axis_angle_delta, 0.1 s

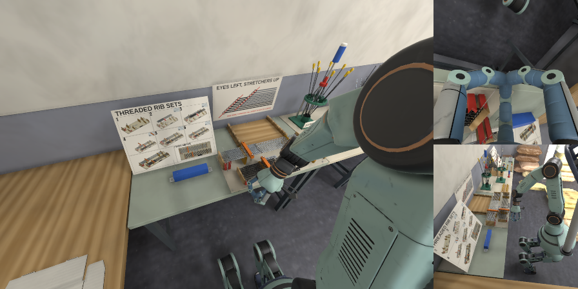R 290 -43 23, -3 41 -91, -6 91 41, 0, tips 0 -7 133, 7 4 134, -6 3 134. Base. Head -18 45. Camera 86 185 586, 67 -22 -71, -31 -95 0

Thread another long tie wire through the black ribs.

position: 0.6 0.0 0.0; rotation: 0.16 0.96 0.25 0.1; thumb: 0.0 0.3 -0.2; index: -0.6 -0.3 -0.4; middle: 0.6 -0.3 -0.4
base: 0.0 0.0 0.0
head: 0.1 0.0
